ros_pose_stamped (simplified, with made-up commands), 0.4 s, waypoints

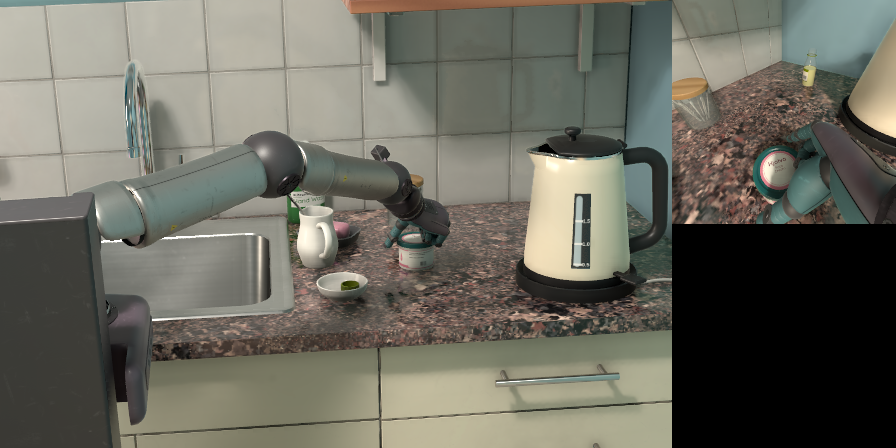R 658 -590 241, 56 14 -82, 24 -97 0, 72, tips 15 -13 123, 15 104 124, 7 44 74, -10 40 64, -22 39 59. Camera -1260 -211 920, 94 -11 -31, -13 -99 -3
pose: {position: {x: 0.6577, y: -0.5897, z: 0.2411}, orientation: {x: -0.947, y: -0.116, z: -0.299, w: 0.037}}
gripper: {position: 0.0719}
thumb: {thumb_x: 0.0151, thumb_y: -0.0127, thumb_z: 0.1226}
index: {index_x: 0.0151, index_y: 0.1045, index_z: 0.1241}
middle: {middle_x: 0.0066, middle_y: 0.0439, middle_z: 0.0737}
ring: {ring_x: -0.0101, ring_y: 0.0398, ring_z: 0.0644}
little: {little_x: -0.0219, little_y: 0.0390, little_z: 0.0587}

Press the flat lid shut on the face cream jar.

pose: {position: {x: 0.6571, y: -0.5898, z: 0.2532}, orientation: {x: -0.947, y: -0.116, z: -0.299, w: 0.037}}
thumb: {thumb_x: 0.0149, thumb_y: -0.0136, thumb_z: 0.1228}
index: {index_x: 0.0152, index_y: 0.1050, index_z: 0.1241}
middle: {middle_x: 0.0066, middle_y: 0.0438, middle_z: 0.0731}
ring: {ring_x: -0.0101, ring_y: 0.0398, ring_z: 0.0663}
little: {little_x: -0.0216, little_y: 0.0394, little_z: 0.0598}
